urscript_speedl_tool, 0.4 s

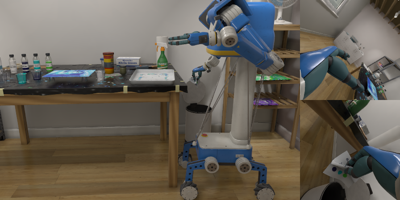R 368 472 2099, -9 95 29, -87 -22 44, 0, tips 14 37 124, 21 47 125, 4 46 124. L 132 79 1239, -74 3 67, 66 -14 74, 96, tips 15 12 123, 21 -106 124, 4 -106 125. Base. Camera 1149, 0 29 96, 100 1 0

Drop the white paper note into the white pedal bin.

speedl(in_tool([-0.170, 0.011, 0.170, 0.10, -0.13, 0.33]), a=5) # right
rq_move(255) # right
set_thumb([0.000, 0.000, 0.000]) # right
set_index([0.000, 0.000, 0.000]) # right
set_middle([0.000, 0.000, 0.000]) # right
speedl(in_tool([0.000, 0.000, 0.000, 0.00, 0.00, 0.00]), a=5) # left
rq_move(0) # left
set_thumb([0.000, 0.000, 0.000]) # left
set_index([0.000, 0.000, 0.000]) # left
set_middle([0.000, 0.000, 0.000]) # left
set_base([0.000, 0.000, 0.000])
